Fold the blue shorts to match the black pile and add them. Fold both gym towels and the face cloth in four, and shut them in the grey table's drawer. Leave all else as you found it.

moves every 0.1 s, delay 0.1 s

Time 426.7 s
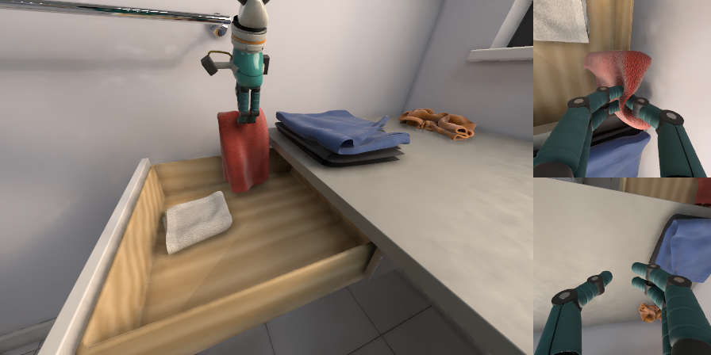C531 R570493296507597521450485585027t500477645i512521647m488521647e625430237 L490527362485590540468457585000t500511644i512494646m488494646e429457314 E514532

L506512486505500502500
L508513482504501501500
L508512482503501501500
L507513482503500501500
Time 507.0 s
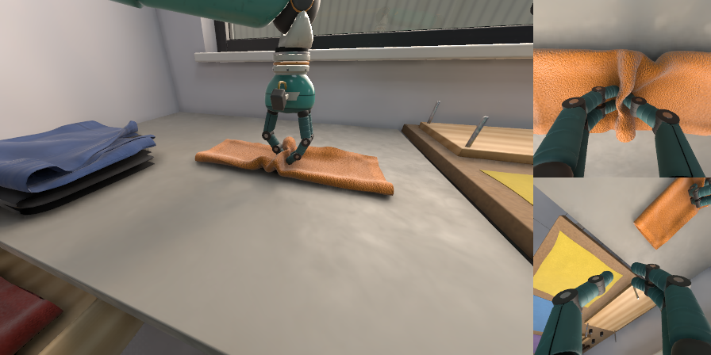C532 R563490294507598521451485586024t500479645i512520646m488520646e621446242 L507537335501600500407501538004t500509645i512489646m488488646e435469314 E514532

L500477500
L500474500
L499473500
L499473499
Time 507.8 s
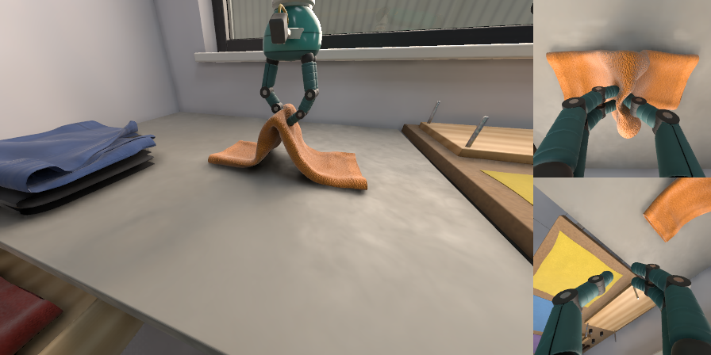C532 R563490294507598521451485586024t500479645i512520646m488520646e621446242 L507516334501600500407501538004t500509645i512489646m488488646e434458314 E514532

L499473499
L498473499
L498473500
L498473499
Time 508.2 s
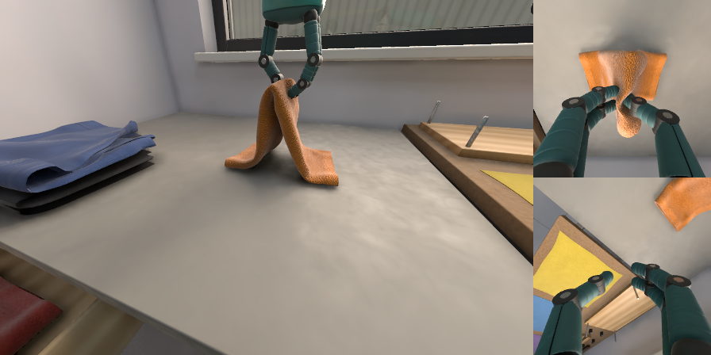C532 R563490294507598521451485586024t500479645i512520646m488520646e621446242 L506504334501600500407501538004t500509645i512489646m488488646e433452314 E514532

L498473498
L498473498
L498474498
L497473498
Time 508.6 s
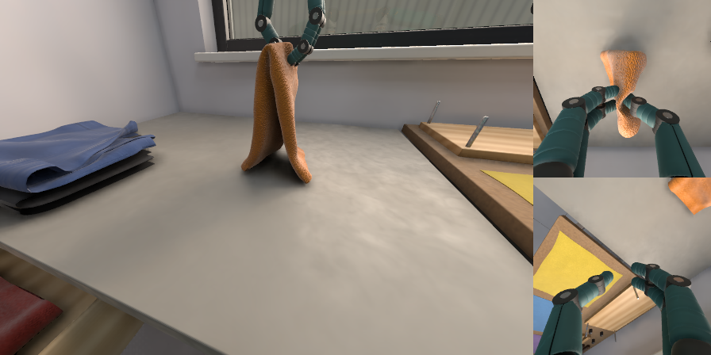C532 R563490294507598521451485586024t500479645i512520646m488520646e621446242 L505492333501600500407501538004t500509645i512489646m488488646e433446313 E514532

L497473497
L497473497e499480495
L497477497e499477494
L498480498e498481494
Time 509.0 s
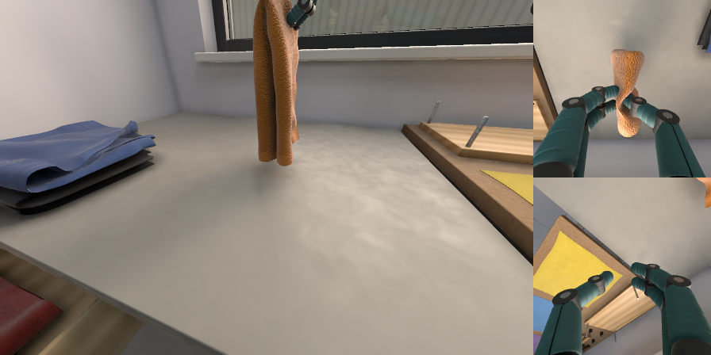C532 R563490294507598521451485586024t500479645i512520646m488520646e621446242 L504481332501600500407501538004t500509645i512489646m488488646e433440312 E514532

L499486498e499488496
L499490499e499492497
L499495499e499495498
hold
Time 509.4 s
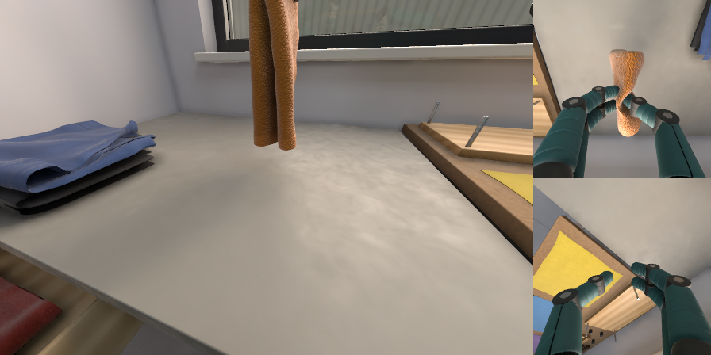C532 R563490294507598521451485586024t500479645i512520646m488520646e621446242 L503474331501600500407501538004t500509645i512489646m488488646e433433310 E514532

L500501500
hold
hold
hold
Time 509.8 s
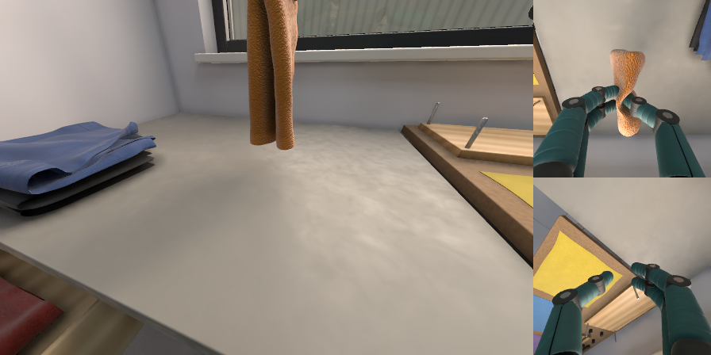C532 R563491294507598521451485586024t500479645i512520646m488520646e621446241 L503474331501600500407501538004t500509645i512489646m488488646e433433309 E514532

L500499500
hold
hold
hold
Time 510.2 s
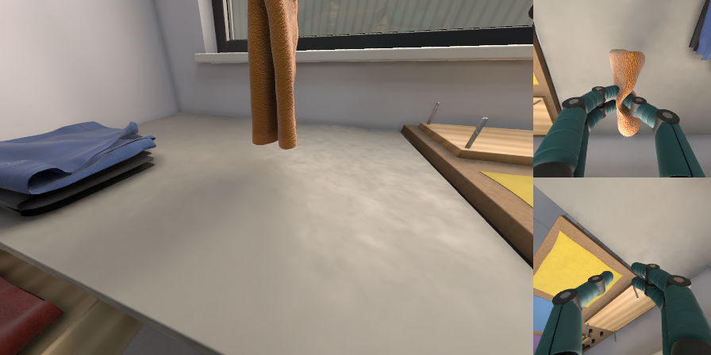C532 R563491294507598521451485586024t500479645i512520646m488520646e621446241 L503474331501600500407501538004t500509645i512489646m488488646e433433309 E514532

hold
hold
hold
hold
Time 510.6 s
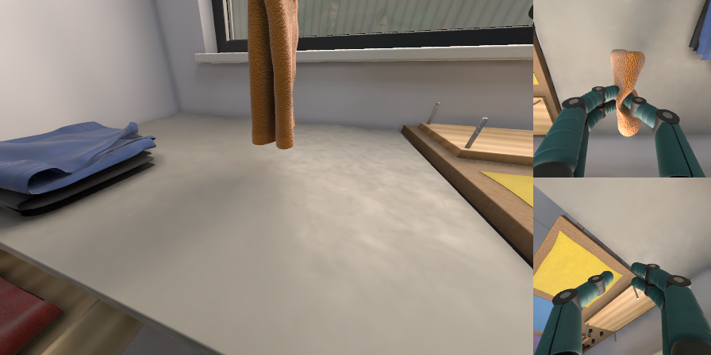C532 R563491294507598521451485586024t500479645i512520646m488520646e621446241 L503474331501600500407501538004t500509645i512489646m488488646e433433309 E514532

hold
hold
hold
hold
